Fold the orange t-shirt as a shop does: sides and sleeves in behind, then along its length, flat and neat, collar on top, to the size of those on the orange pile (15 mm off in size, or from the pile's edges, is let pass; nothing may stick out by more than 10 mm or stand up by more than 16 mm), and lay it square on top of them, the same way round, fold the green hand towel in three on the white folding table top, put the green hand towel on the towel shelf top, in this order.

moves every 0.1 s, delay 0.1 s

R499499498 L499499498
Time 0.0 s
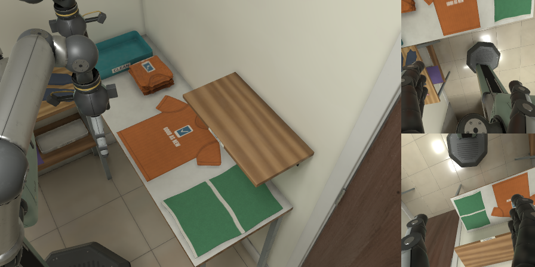C552 R442694401499600500475500597126t500425645i523574647m500574647r477574647e424628325 L416696469499600500525501403126t500576645i523426647m500426647r477426647e343634486

B502503502
R499500499 B506510506
B512519512
L500501505 B517529518
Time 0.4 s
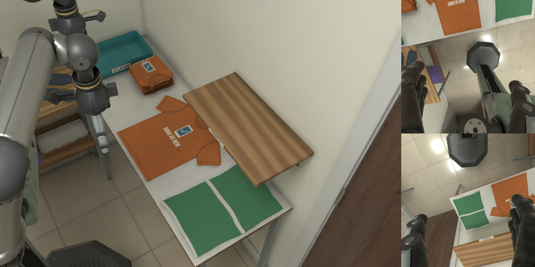C552 R442694402499600500474500597126t500425645i523574647m500574647r477574647e426628327 L416696470499600501526501403126t500576645i523426647m500426647r477426647e343634488

B522538523
B527546527
B530550531
B532555534
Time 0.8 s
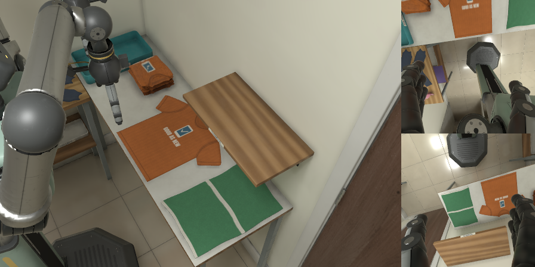C552 R447695431499600500466500594126t500425645i523574647m500574647r477574647e434628350 L415696496499600500533501406126t500576645i523426647m500426647r477426647e341634504

B532556534
B532556534
B532555534
B530552532
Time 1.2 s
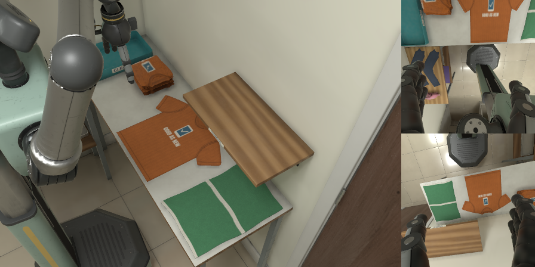C552 R448695467499600500457500590126t500425645i523574647m500574647r477574647e444628384 L410696529499600500543500410126t500576645i523426647m500426647r477426647e335634528

B527547529
B523539524
B518530519
B513521513
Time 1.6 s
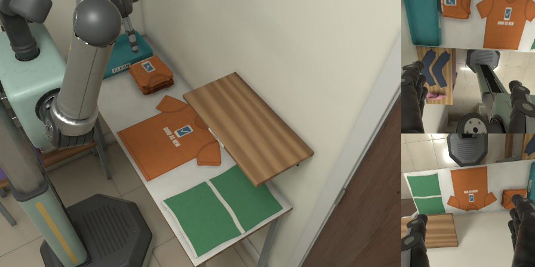C552 R447695497499600499450501586126t500425645i523574647m500574647r477574647e450628415 L403696556499600499550500414126t500576645i523426647m500426647r477426647e329634549

B508513508
hold
hold
hold
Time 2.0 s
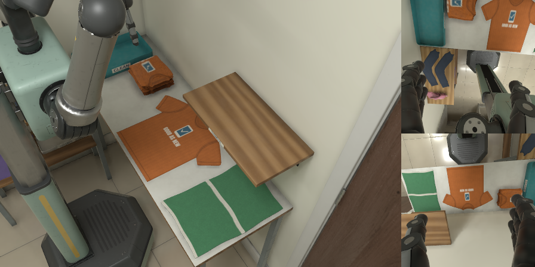C552 R446694502499600499448500585126t500425645i523574647m500574647r477574647e451628424 L402696560499600500552500415126t500576645i523426647m500426647r477426647e326634554

hold
hold
hold
hold
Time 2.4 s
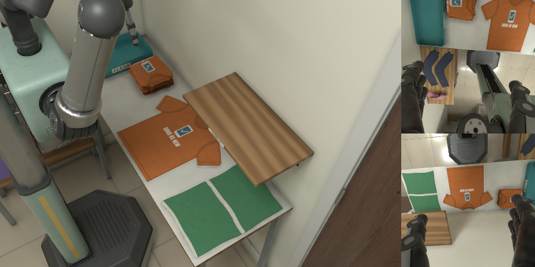C552 R446695502499600499448500585126t500425645i523574647m500574647r477574647e451628424 L402696560499600500552500415126t500576645i523426647m500426647r477426647e327634555

R499499497 L498499499500498499500
L497499501499496498500
L496500505498494498500
L496502509498492498500e493505504
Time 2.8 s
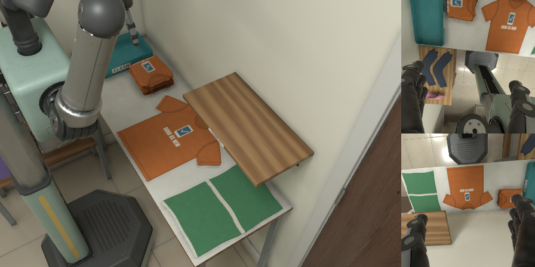C552 R446694502499600499448500585126t500425645i523574647m500574647r477574647e451628424 L401696561500600499555499416126t500576645i523426647m500426647r477426647e325635556

L495503512497490497500e489507505
L494504514496488496500e486511508
L493505515495486495500e485514511
L492507516494484495500e484516512
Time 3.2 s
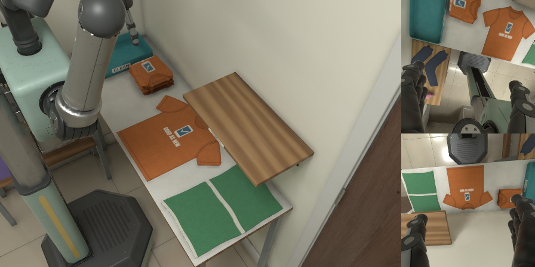C552 R446695502499600499448500585126t500425645i523574647m500574647r477574647e451628424 L399698567506600493568491427126t500576645i523426647m500426647r477426647e321638559

L491510518493482496500e483518513
L491512518492481496500e483520515
L492515518491480496500e482524516
L493519518489480496500e483527518
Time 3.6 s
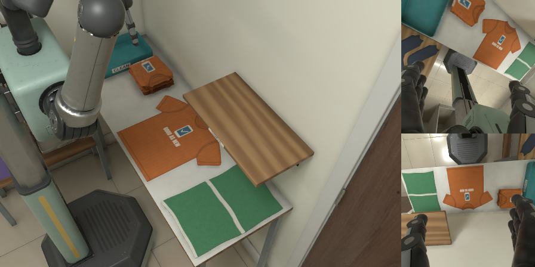C552 R446694502499600500448500585126t500425645i523574647m500574647r477574647e451628424 L396703575516597485584478450126t500576645i523426647m500426647r477426647e313646565

L494523517488479497500e484530519
L496527515486478498500e485533520
L498530513485479499500e488535520
L501533510484479500500e491537521
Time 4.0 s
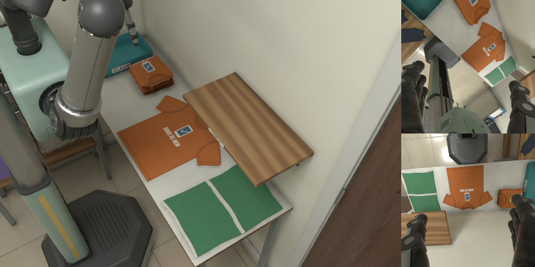C552 R446694502499600499448500585126t500425645i523574647m500574647r477574647e451628424 L395714582527592472594468485126t500576645i523426647m500426647r477426647e306660573

L505537506482479502500e493539522
L509539501482481503500
L512540496481482505500
L516542491480483507500e507543524
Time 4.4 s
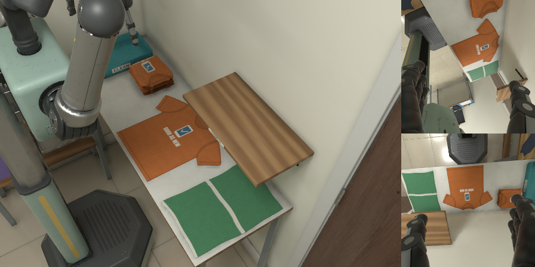C552 R446694502499600499448500585126t500425645i523574647m500574647r477574647e451628424 L397728585534585459594471518126t500576645i523426647m500426647r477426647e303677583

L520543486481484508500e512544523
L523544479481486510500e516544523
L524542474481488512500e521540522
L526541468482489515500e529537521
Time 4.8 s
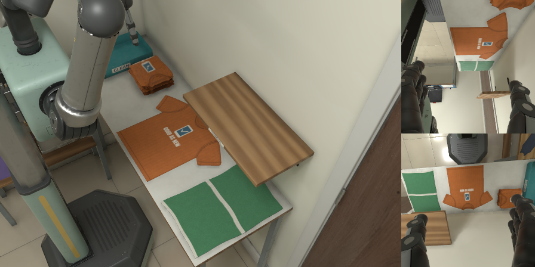C552 R446694502499600499448500585126t500425645i523574647m500574647r477574647e451628424 L407749577535573441588497547126t500576645i523426647m500426647r477426647e308696593

L528539463484490517500
L528537460485491518500e537533519
L529534460487492520500e543527517
L531530462490492522500e550521516
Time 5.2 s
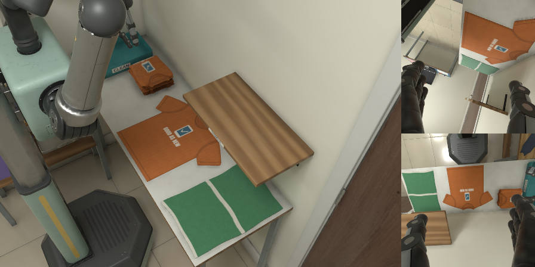C552 R446694502499600499448500585126t500425645i523574647m500574647r477574647e452628424 L419766561525565428577532556126t500576645i523426647m500426647r477426647e322712601

L534527464493491524500e557519514
R500499498 L534523469497490523500e556514510
L534521474500489523500e555505506
L534518478503489522500e557501503
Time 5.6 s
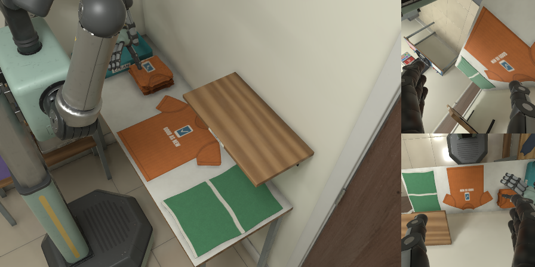C552 R446694502499600499448500585126t500425645i523574647m500574647r477574647e451628424 L431776549514565426556557560126t500576645i523426647m500426647r477426647e345720607

L532516482506488520500e554496500
L530515485508488519500e551491496
L528513488510488518500e553487494
L527513491512487516500e549485491
